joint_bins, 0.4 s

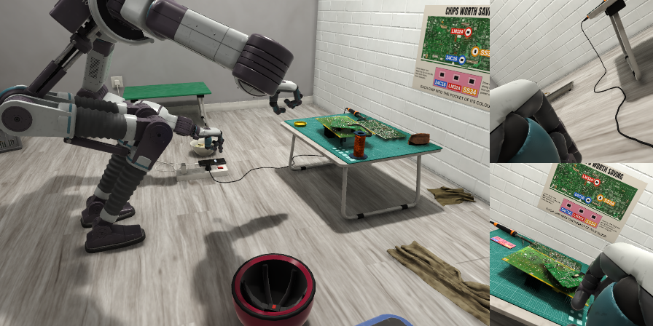R joints 103 63 -87 133 2 -70 99, 717 -191 451, 33 12 -94, 94 -16 31, 9, tips 24 37 133, 26 79 135, 8 54 93. L joints 25 34 -21 107 -39 -38 76, 605 301 137, 36 8 -93, -91 -16 -37, 0, tips 30 -55 100, 26 -60 154, 9 -54 93. Torso joints 56. Base. Camera -50 -1406 843, 39 83 -39, 90 -43 -2

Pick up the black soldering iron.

128 128 128 128 128 128 128 21 128 128 128 128 128 128 128 128 128 134 163 123 167 173 107 108 0 128 128 128 128 128 128 128 128 128 129 128 128 128
